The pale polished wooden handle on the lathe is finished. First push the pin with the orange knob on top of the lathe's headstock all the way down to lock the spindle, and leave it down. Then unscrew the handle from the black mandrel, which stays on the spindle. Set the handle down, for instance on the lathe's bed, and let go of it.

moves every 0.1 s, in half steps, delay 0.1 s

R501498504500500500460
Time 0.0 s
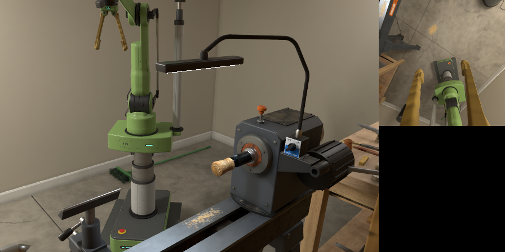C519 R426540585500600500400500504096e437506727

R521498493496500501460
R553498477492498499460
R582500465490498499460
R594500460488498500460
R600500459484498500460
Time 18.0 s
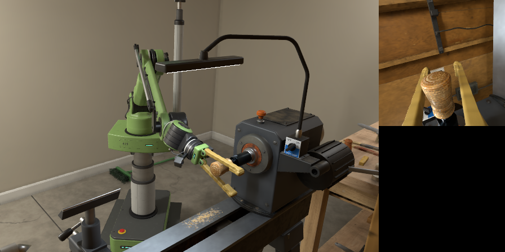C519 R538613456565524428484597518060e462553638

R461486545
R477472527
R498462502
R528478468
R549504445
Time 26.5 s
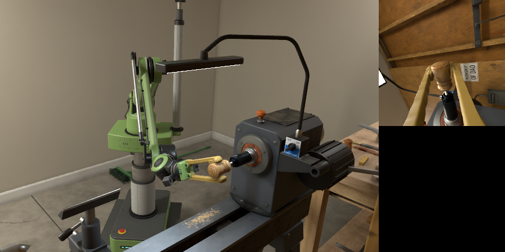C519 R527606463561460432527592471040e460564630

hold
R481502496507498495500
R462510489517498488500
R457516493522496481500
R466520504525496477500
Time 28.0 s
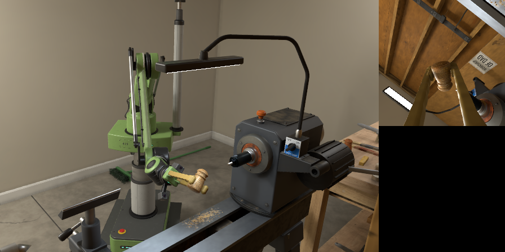C519 R512621466551473418570569520040e457558634

R499528506527496476500
R501530504529494476500
R501530504529494476500
R501530504529496476500
R502532504529496476500
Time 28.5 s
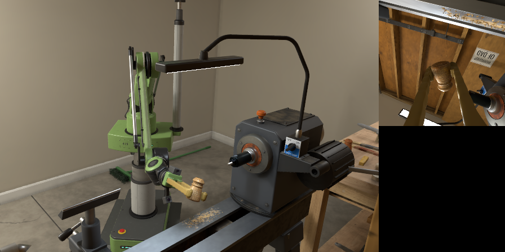C519 R511630467550484415581543539040e457557634

R502534504527494476500
R502538502527494476500
R504540501527494476500
R504544501524496481500
R502548502517498488500
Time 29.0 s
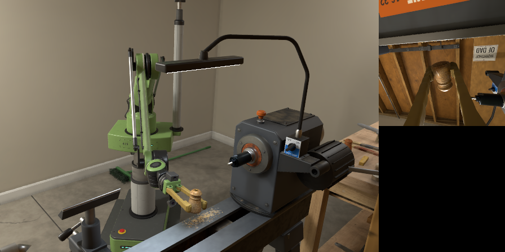C519 R512642467552496415585509552040e457559633

R502542502509498493500
R500532502
R500518502
hold
hold
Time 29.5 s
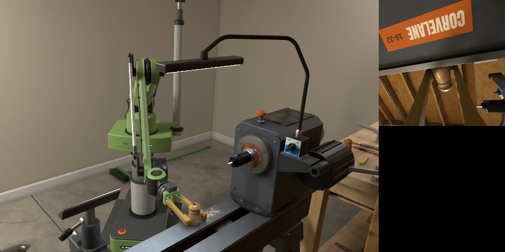C519 R512652467553500415585499553040e457564629

hold
R500502500
R500506502
R500504502
hold
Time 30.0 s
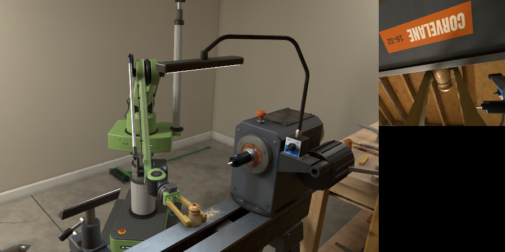C519 R512653467553500415585499553040e457565629

hold
R500502502500500500522
hold
hold
hold
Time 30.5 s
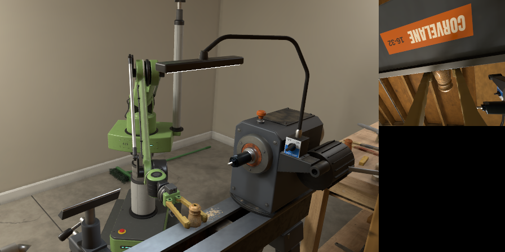C519 R512654467553500415585499553051e457565629

hold
hold
R496494513498500500534
R484488530
R472478548500500500500
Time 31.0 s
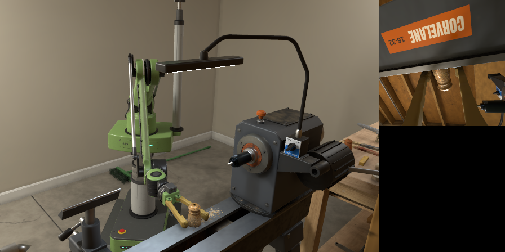C519 R512653469553499415585500553062e457565629

R464472561
R460470566
R460464564
R465464559
R472466550
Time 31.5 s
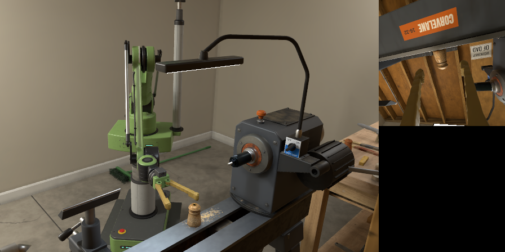C519 R501646485553500415585500553095e452552638

R480476533
R492486515
hold
hold
hold
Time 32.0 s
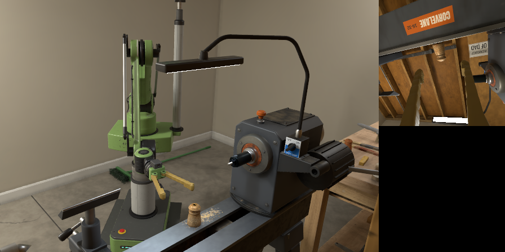C519 R498642491553500415585500553096e450545643

R500498502
hold
hold
hold
hold
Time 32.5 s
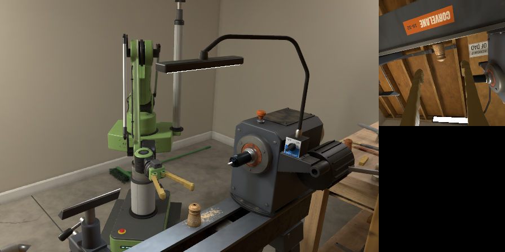C519 R498642491553500415585500553096e450545643

hold
hold
hold
hold
hold
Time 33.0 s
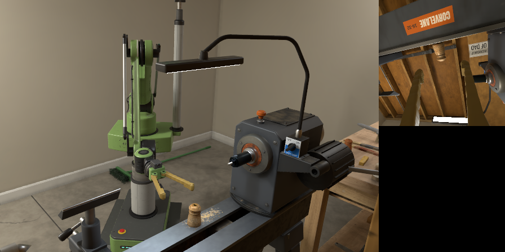C519 R498642491553500415585500553096e450545643

hold
hold
hold
hold
hold
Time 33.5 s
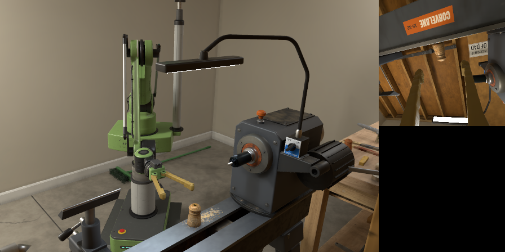C519 R498642491553500415585500553096e450545643

done
